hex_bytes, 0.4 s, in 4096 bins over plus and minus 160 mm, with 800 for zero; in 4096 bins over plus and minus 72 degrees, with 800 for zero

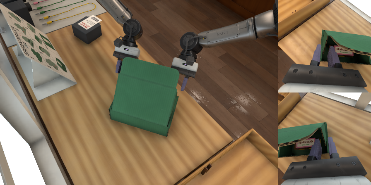R -55 688 618, -25 62 -75, -96 -3 29, 22. L 166 688 542, -27 62 -74, -93 3 36, 22. Base. Camera 858, 2 80 60, 100 -2 0

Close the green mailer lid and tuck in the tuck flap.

7FF7F87E580F7FC7FDC2C7FE7FD7F5800800800C2F800800800
